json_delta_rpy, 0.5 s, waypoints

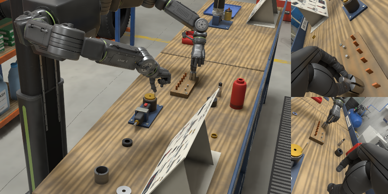R 469 19 193, -1 17 -99, 22 96 16, 15, tips 13 20 104, 13 59 105, 5 36 62, -8 34 55, -18 33 50. L 430 474 82, 0 0 -100, -34 94 0, 7, tips 13 -28 104, 20 -48 105, 6 -47 106, -8 -34 55, -18 -33 51. Base. Camera 1070 -1224 920, -41 77 -49, 87 48 4

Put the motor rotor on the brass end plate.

{"right": {"rotation": {"roll": 0.1, "pitch": 0.0, "yaw": 0.0}, "grip": 0.19, "thumb": {"thumb_x": 0.1, "thumb_y": 0.2, "thumb_z": 0.1}, "index": {"index_x": -0.1, "index_y": -0.2, "index_z": -0.1}, "middle": {"middle_x": 0.0, "middle_y": 0.1, "middle_z": 0.2}, "ring": {"ring_x": 0.0, "ring_y": 0.5, "ring_z": -0.8}, "little": {"little_x": 0.2, "little_y": 0.1, "little_z": -0.4}}, "left": {"position": {"x": -0.6, "y": -1.7, "z": 8.0}, "grip": 0.00, "thumb": {"thumb_x": 0.9, "thumb_y": -8.5, "thumb_z": -2.6}, "index": {"index_x": -0.4, "index_y": 4.4, "index_z": -1.7}, "middle": {"middle_x": -1.0, "middle_y": 5.5, "middle_z": -2.5}, "ring": {"ring_x": 0.0, "ring_y": 0.0, "ring_z": -2.0}, "little": {"little_x": 1.0, "little_y": 0.0, "little_z": -2.2}}, "base": {"forward": 0.1, "left": 0.1, "turn_left": 0.0}}
